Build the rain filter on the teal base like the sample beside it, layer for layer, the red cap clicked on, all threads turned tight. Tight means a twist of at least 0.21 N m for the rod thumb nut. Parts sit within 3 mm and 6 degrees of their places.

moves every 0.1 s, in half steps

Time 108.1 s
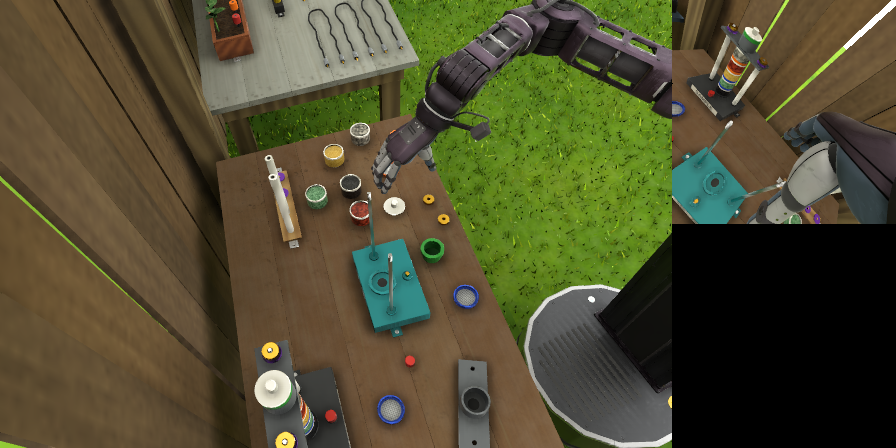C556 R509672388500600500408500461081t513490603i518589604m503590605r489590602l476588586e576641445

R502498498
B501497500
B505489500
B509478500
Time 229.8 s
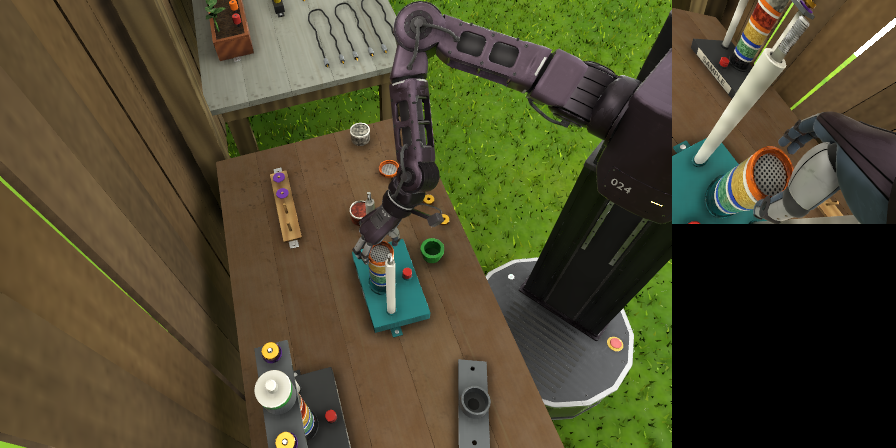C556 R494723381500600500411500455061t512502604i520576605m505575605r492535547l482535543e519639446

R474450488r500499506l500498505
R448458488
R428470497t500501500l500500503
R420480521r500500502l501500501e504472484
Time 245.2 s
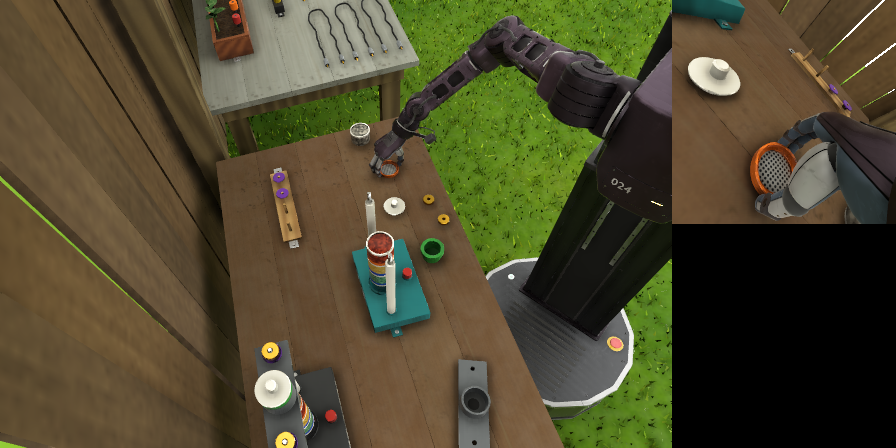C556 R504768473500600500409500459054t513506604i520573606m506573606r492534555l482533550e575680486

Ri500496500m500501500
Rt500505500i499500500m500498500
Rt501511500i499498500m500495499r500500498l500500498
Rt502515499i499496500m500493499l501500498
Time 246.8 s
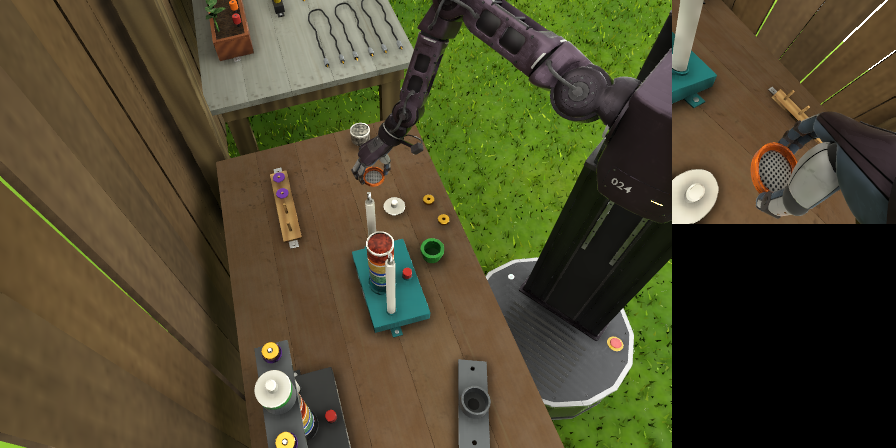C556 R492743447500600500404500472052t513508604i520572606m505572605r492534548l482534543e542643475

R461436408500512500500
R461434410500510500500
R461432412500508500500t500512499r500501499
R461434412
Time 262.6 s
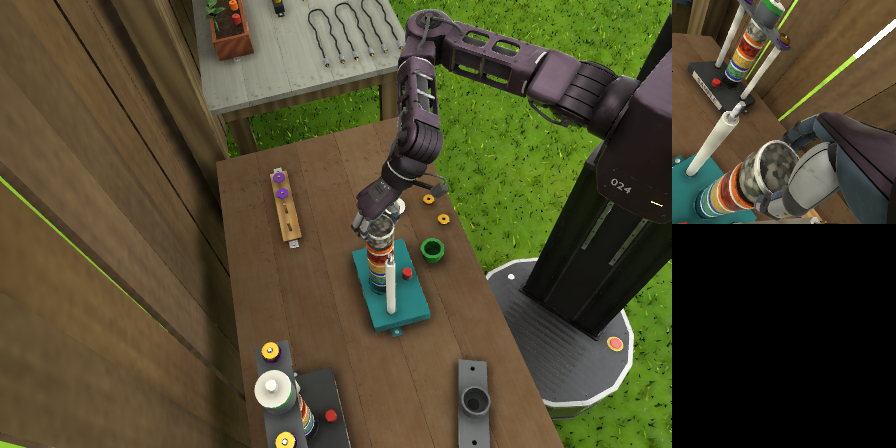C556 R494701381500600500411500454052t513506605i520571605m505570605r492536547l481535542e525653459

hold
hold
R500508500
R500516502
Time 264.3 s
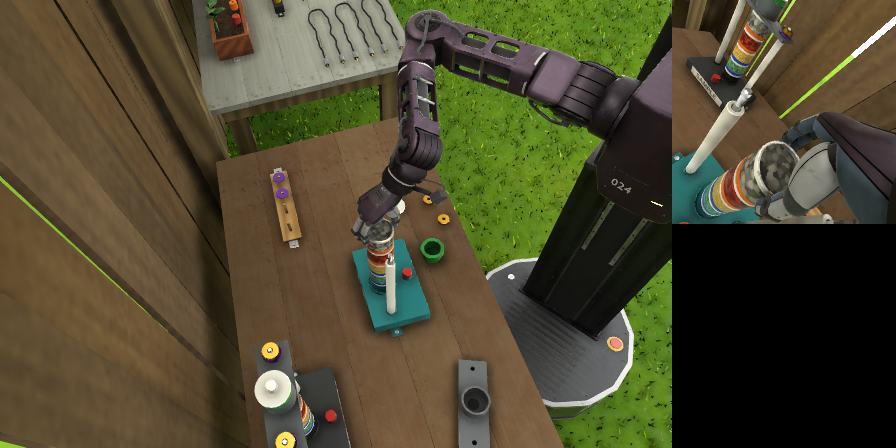C556 R494706382500600500411500455055t512504605i520571605m505571605r492536547l481535542e525653459

R496470500500498500500t500491500i500511500m500512500r500499504l500499503
R484464504500496500500t500495500i500509500m500509500r500499503l501497503
R468464508500494500500i499505500r500498505l500499504
R442476515502490500500r500499502l501498503
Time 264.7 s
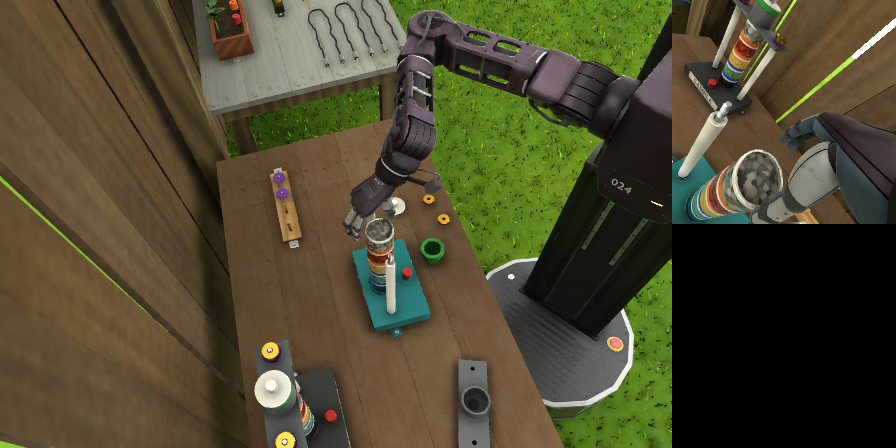C556 R490699383500600500412500453073t512496605i520582606m505581605r492535550l482533545e526654460

R422488523502486500500l500500504
R420504533500486500500r500500502
R434516543500486500500
R462530554500486502500
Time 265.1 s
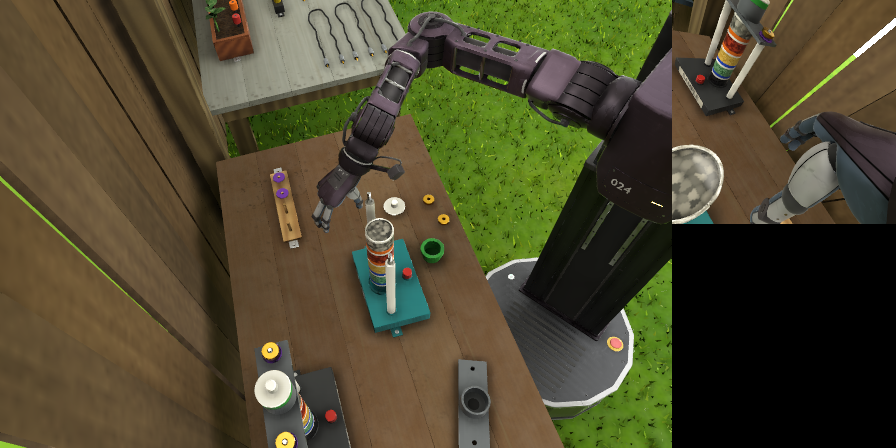C556 R474699389501600500417501444072t512497605i520582606m505582605r492534553l482533549e526656462

R489540562500486502500r500500502l501500501e534560536
R513548572500486502500
R527552578502488502500
R533558582500488500500r500500501
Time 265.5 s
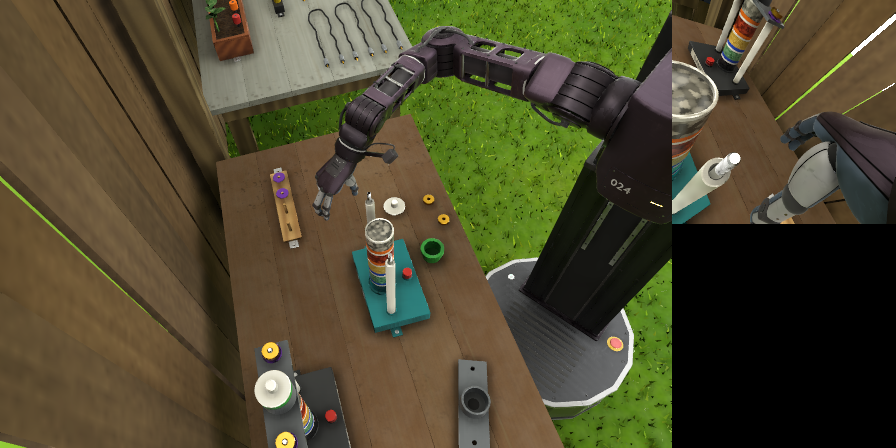C556 R474708402500600500423500437072t512497605i520582606m505582605r492534554l482533550e537672470

R531558580500488500500
R527556578502486500500e566544529
R523550572502488500500
R518540556502490500500
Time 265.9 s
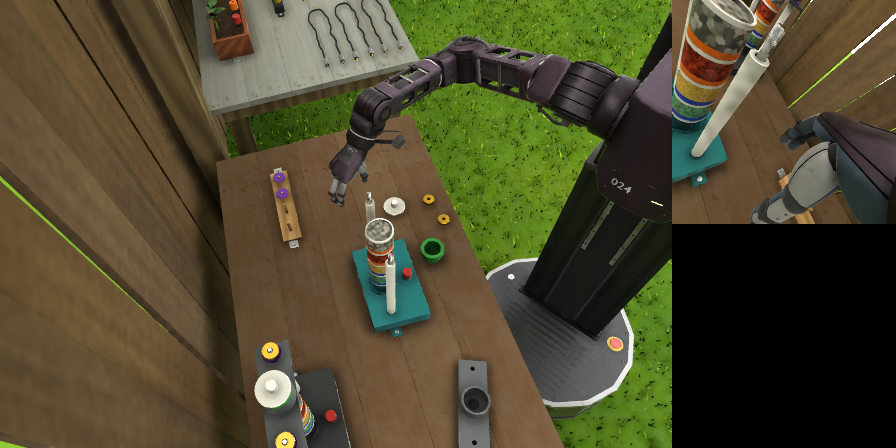C556 R481721421500600500429499429072t512497605i520582606m505582605r492534555l482533550e551683476

R514526534
R506512516
R502504504500498500500
hold
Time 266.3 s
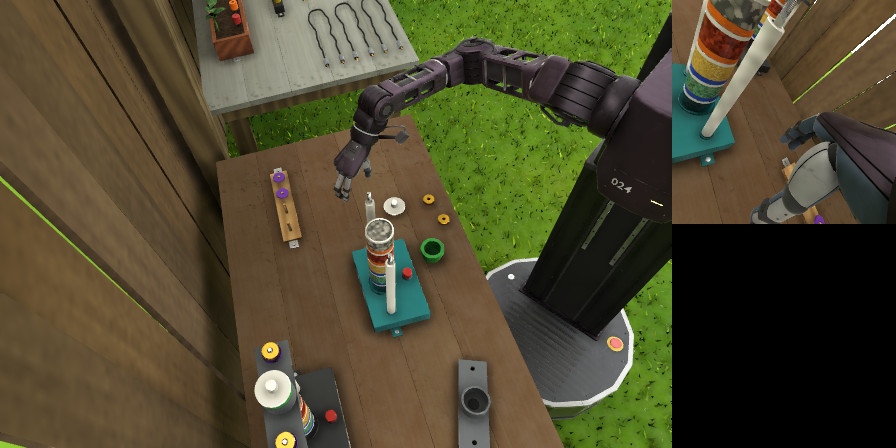C556 R482725426499600500432499427072t512497605i520582606m505582605r492534555l482533550e555685477

hold
R518504494
R540512488500502500500
R566524479
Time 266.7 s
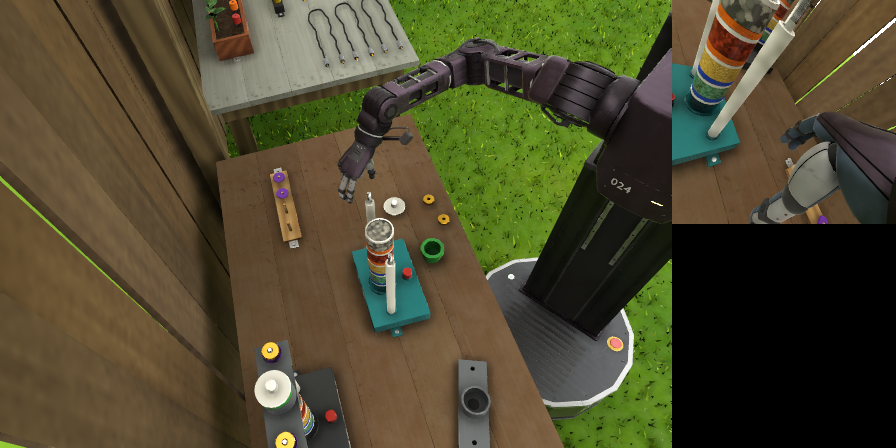C556 R486726425499600500431499427072t512497605i520582606m505582605r492534555l482533550e558686478

R584532469500502500500
R590540453500504500500
R585544441
R575544427500504498500
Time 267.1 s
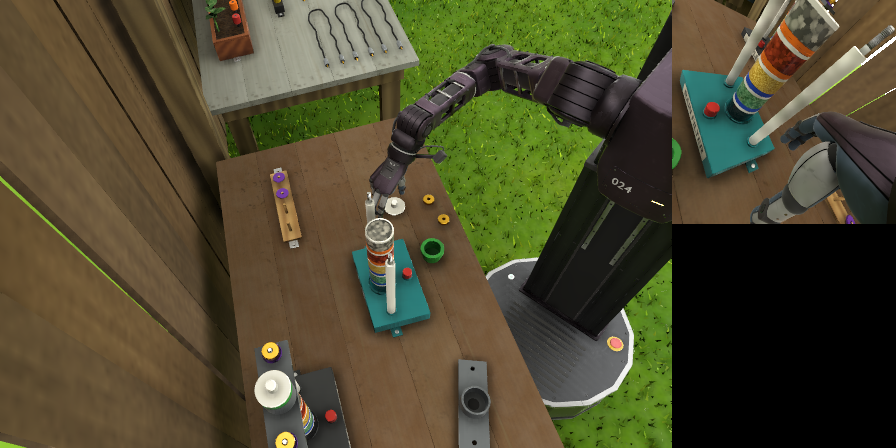C556 R502733418499600500430499429072t512497605i520582606m505582605r492534555l482533550e569693479

R567544417500504498500
R555540408500504500500
R547536400500504500500
R537532394500504500500
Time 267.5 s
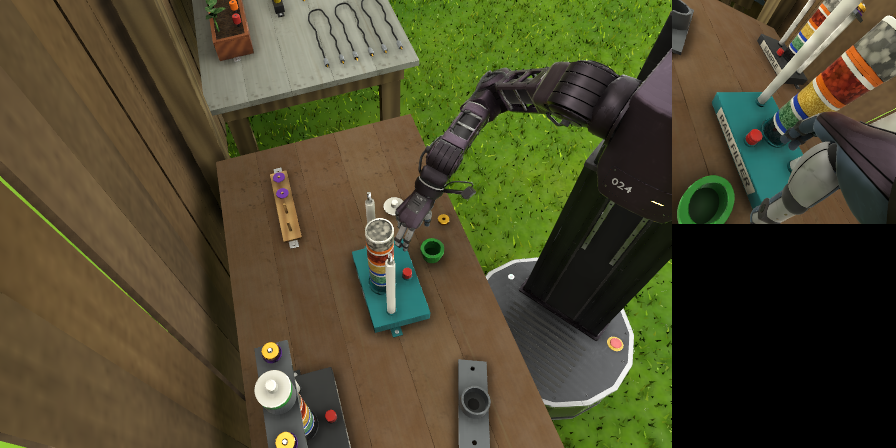C556 R516743398499600500427500431072t512497605i520582606m505582605r492534555l482533550e570705470

R531528392500506500500
R525522390500506500500
R523516388500506498500
R519512394500506498500
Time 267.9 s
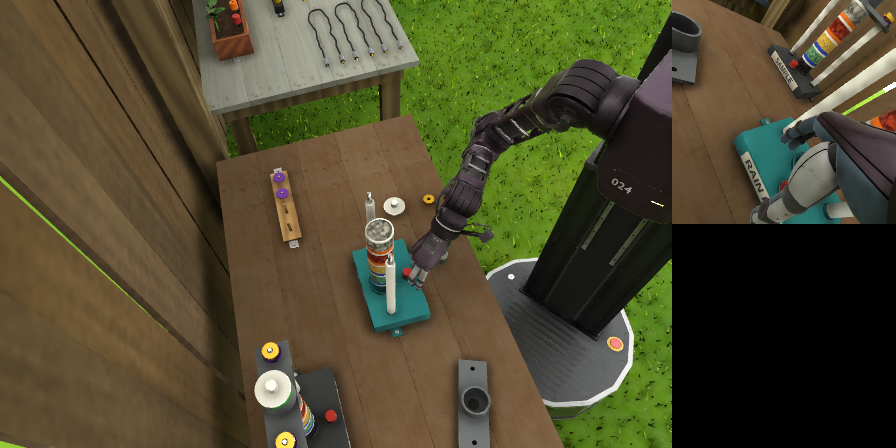C556 R521747378499600500425500434072t512497605i520582606m505582605r492534555l482533550e566720450

R519508398498506500500e455522420
R519504408e390470457
R515502426498504500500e348426473
R513504440e346404461
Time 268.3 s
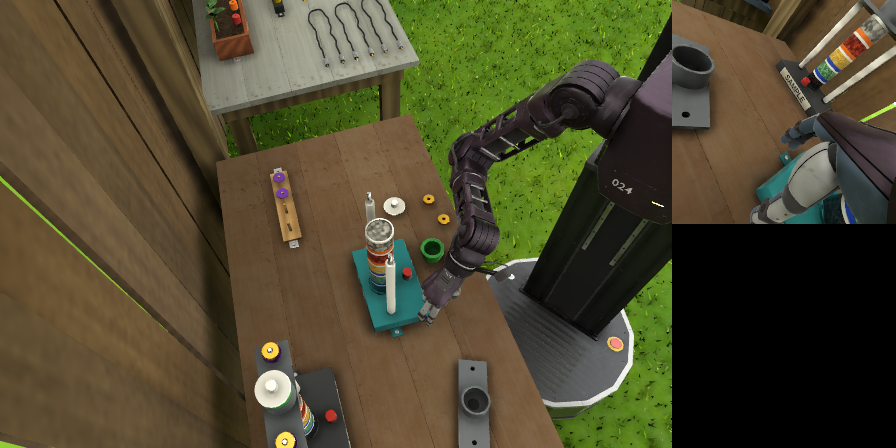C556 R525749355499600500422499437072t512497605i520582606m505582605r492534555l482533550e547717437

R514504446500506498500e363402439
R514504446e387402419
R514502444500506498500e415410407
R514502444500506498500e441422401
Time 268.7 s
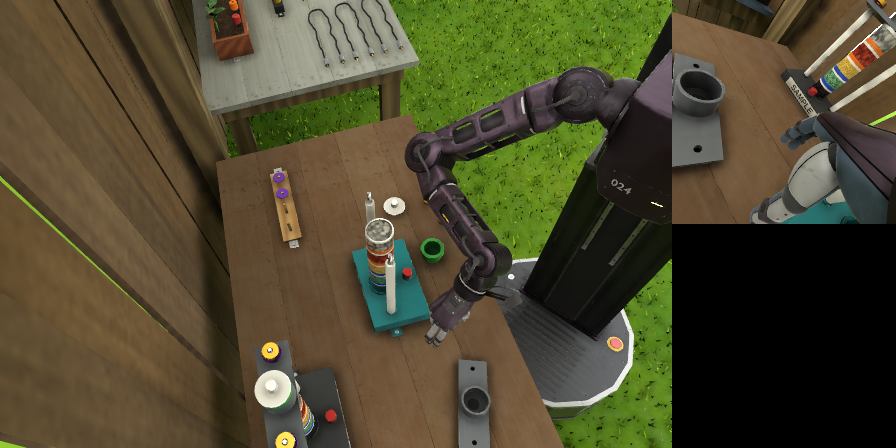C556 R528750343499600500420499441072t512497605i520582606m505582605r492534555l482533550e523698421

R517502436502506498500e463436394
R525500416502508498500e483444374
R531500400500510500500e505456362
R535504394500510500500e525474372
